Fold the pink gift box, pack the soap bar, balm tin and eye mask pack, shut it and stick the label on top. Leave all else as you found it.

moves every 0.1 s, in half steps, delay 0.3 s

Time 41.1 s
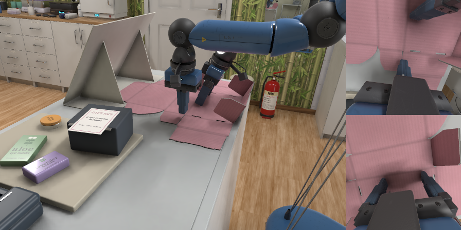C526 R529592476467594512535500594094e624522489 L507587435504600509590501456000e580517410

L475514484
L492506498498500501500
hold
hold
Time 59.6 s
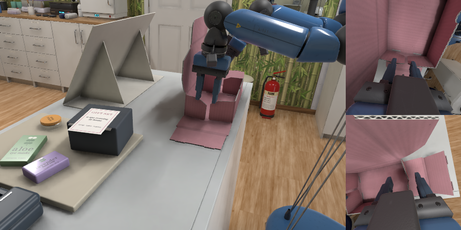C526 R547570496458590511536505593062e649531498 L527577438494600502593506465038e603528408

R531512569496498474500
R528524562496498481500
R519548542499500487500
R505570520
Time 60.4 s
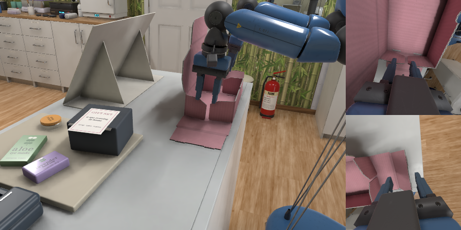C526 R558579519484599505533501594062e645531503 L527577438494600502593506465037e604529408

R486490474500500500460
R487488476500500500460
R490492483500500500470
R491494487
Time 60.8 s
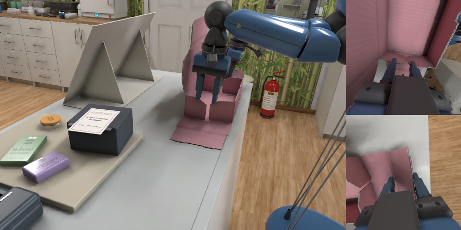C526 R557588516484599505533501594037e645531502 L527577438494600502593506465037e604529408

hold
hold
hold
hold
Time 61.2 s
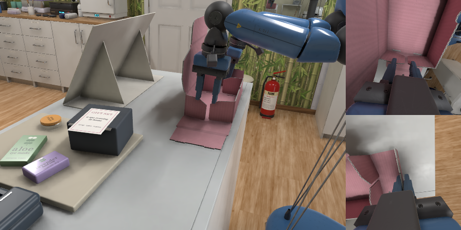C526 R556586512483599504533501595007e645531502 L527577438494600502593506465037e604529408

hold
R497502505
R497492503
R496480501
R495468497
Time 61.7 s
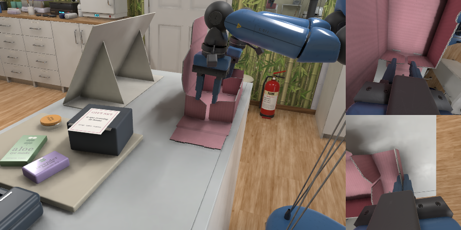C526 R556586512483599504533502595006e645531502 L527577438494600502593506465038e604529408

R492458490
R488456481
R484456472
R480462464
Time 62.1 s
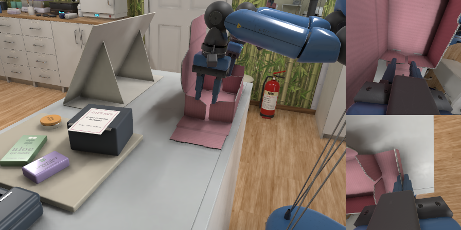C526 R556579511484599505533501594006e644530501 L527577438493600502593507465038e604529408

R477470459
R478480462
R481486467498500500517
R486494480
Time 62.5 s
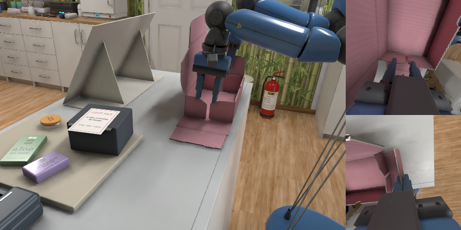C526 R554571505484599506533500594006e641530500 L527577439493600502593507465037e604529408

hold
hold
hold
hold
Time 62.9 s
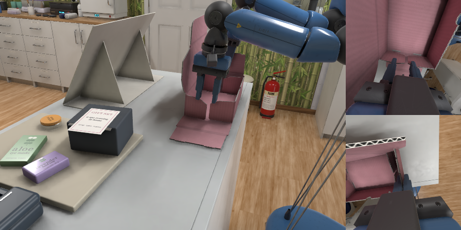C526 R552568500484599506533500594009e638529499 L527577439494600502593506465037e604529408

hold
hold
hold
hold
R494500501
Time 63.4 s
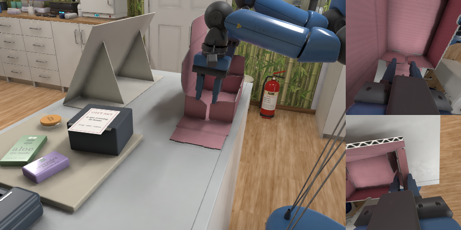C526 R552568500484599505533501594024e638529499 L527577438494600502593506465038e604529408

R498482508
R502460519
R505450530
R509454539500500500483
R514474555494500501500
R519496566488500499477
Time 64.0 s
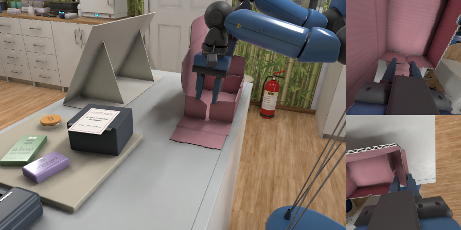C526 R553562502484599505533501594023e638529500 L527577438494600502593506465038e604529408

R521508573484500500500
R520514571484500500500
R515532557484500500500
R509554539484500500500
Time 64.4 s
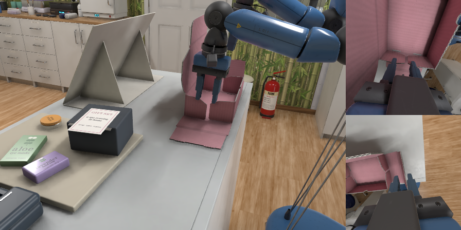C526 R557557515483599499533507594023e639529503 L527577438494600502593506465037e604529408

R502568517485500501500
R496572501485500501500
R495548497490500500500
R496518499
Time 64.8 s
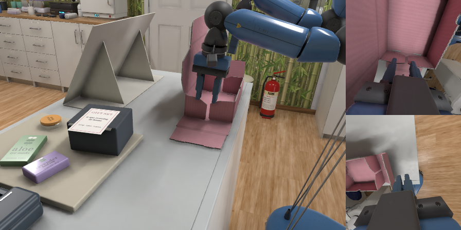C526 R561565526482597485533520592002e642530508 L527577439494600502593506465037e604529408

hold
hold
hold
R494502499
